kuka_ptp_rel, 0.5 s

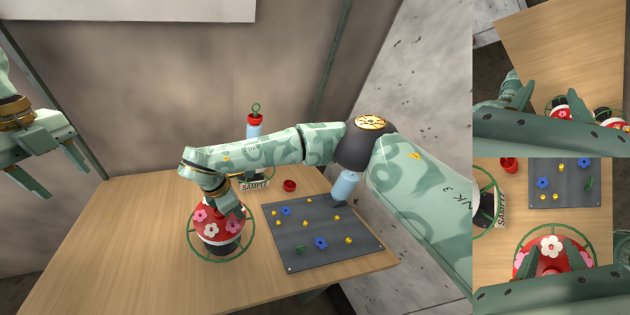R joints 104 -1 -104 91 -134 121 -63, 435 -2 139, 15 -36 -92, -92 -39 1, 46. L joints 129 72 -95 119 -120 134 -109, 379 340 317, 1 0 -100, 95 -32 1, 60. Torso joints 320. Base. Head 0 38. Camera 159 0 541, 79 0 -61, 0 -100 0

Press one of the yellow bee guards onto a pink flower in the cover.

R: PTP_REL {A1 0.34, A2 6.82, A3 1.52, A4 3.37, A5 1.09, A6 -2.14, A7 -1.05}
R: GRIP(45.8)
L: PTP_REL {A1 -0.07, A2 -0.22, A3 0.02, A4 -0.07, A5 0.04, A6 -0.05, A7 0.16}
